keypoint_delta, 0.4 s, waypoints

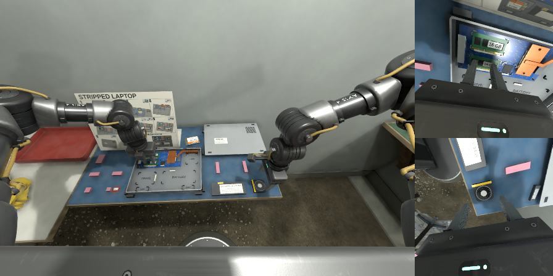R 232 553 247, 0 100 0, -5 0 100, 68. L -280 603 358, 1 100 0, 100 -1 4, 30. Base. Head 0 50. Camera 641, 0 77 64, 100 0 0

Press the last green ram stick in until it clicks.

R500500500 L500513500 B500500500 E500500
